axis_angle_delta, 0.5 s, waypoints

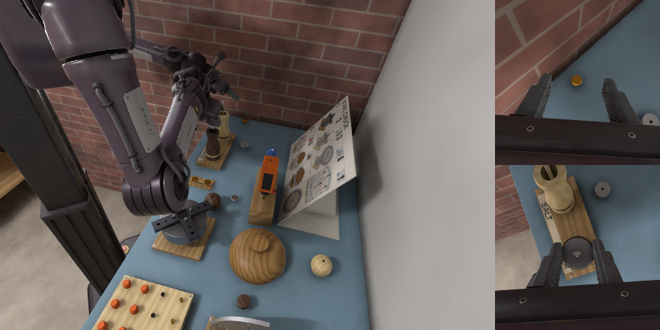R 360 45 179, 41 28 -87, 56 -83 0, 34. L 526 236 158, 74 0 -67, 0 -100 0, 59. Base. Camera 88 -668 680, 38 63 -67, 89 -45 8

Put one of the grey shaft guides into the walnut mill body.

right position: -0.1 0.0 -2.4; rotation: 0.91 0.32 0.28 0.2; gripper: 2.9
left position: -0.1 0.0 0.0
base: 0.0 0.0 0.0
